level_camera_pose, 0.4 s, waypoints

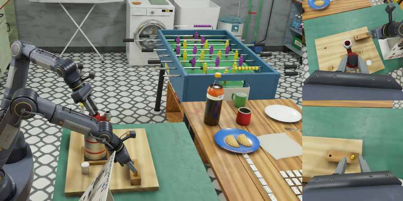R -37 929 1191, 51 84 16, 31 0 -95, 38. L -222 763 1368, 53 84 -13, -24 0 -97, 31. Base. Camera 1041, 2 46 89, 100 -5 0
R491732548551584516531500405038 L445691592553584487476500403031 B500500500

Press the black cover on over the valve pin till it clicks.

R494740549 L445690592552584488477500403000
